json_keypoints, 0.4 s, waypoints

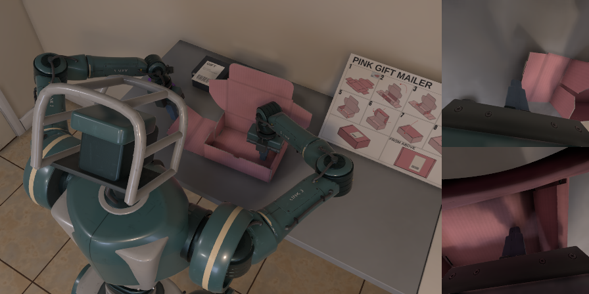R 507 -133 875, 0 0 -100, 1 -100 0, 0. L 504 203 911, 0 -23 -97, 1 -97 23, 0. Base. Camera -262 -360 1964, 54 27 -80, 45 -90 0
{"right": {"points": [506.6, -132.8, 995.0, 506.6, -123.2, 875.0, 506.8, -143.2, 875.0]}, "left": {"points": [504.2, 231.1, 1027.7, 504.0, 193.6, 913.2, 503.7, 213.1, 908.6]}, "base": [0.0, 0.0, 0.000]}

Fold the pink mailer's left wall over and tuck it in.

{"right": {"points": [507.2, -132.2, 988.0, 506.3, -121.8, 868.0, 506.5, -142.1, 868.0]}, "left": {"points": [504.4, 222.1, 1014.7, 504.6, 149.9, 918.4, 504.3, 166.8, 907.7]}}
